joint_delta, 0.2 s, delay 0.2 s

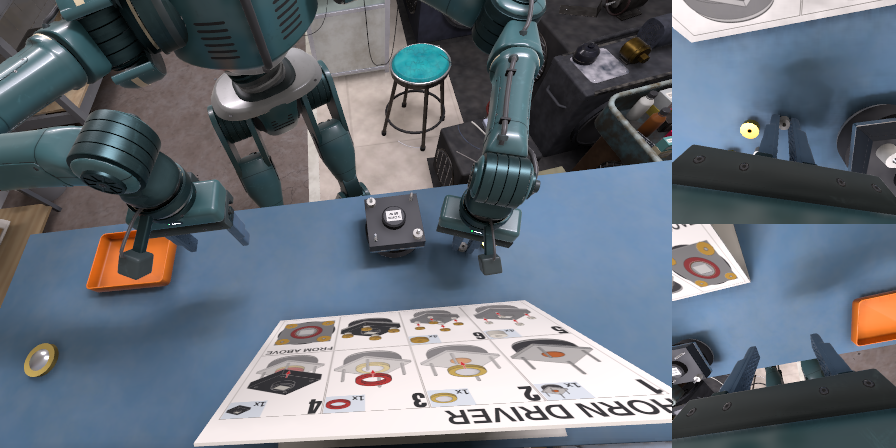R joints 103 47 -92 108 -79 95 -99, 428 -190 164, -1 0 -100, -34 -94 1, 72. L joints 77 30 -81 72 79 -88 -1, 560 184 15, 0 0 -100, -68 -73 0, 14. Torso joints 379. Base. Camera 705 -56 587, -45 8 -89, 41 90 -13

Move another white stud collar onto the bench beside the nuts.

L499500500501499501501513 B500500500
